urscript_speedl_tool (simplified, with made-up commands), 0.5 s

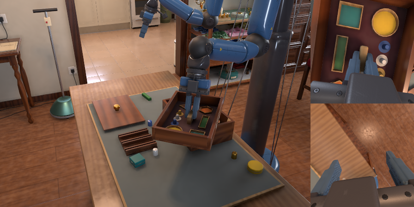R -76 414 1538, -33 94 3, 10 0 100, 94. L 110 488 776, -14 91 -39, -94 0 34, 14. Base. Camera 1436, -1 50 87, 100 2 0

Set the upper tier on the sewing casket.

right: speedl(in_tool([0.000, 0.000, 0.000, 0.00, 0.00, 0.00]), a=5)
right: rq_move(0)
left: speedl(in_tool([-0.215, 0.020, -0.067, 0.42, 0.00, -0.95]), a=5)
left: rq_move(255)
set_base([0.000, 0.000, 0.000])
